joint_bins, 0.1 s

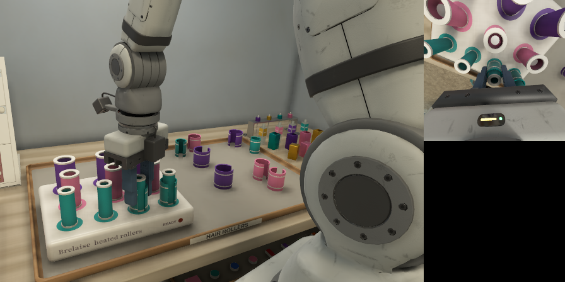R joints -4 21 134 1 25 -17, 432 29 80, 1 1 -100, 36 -93 0, 31. Torso joints 512. Camera -19 276 376, 69 -63 -35, -66 -75 7

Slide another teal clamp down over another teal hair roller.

128 128 128 128 128 128 95 128
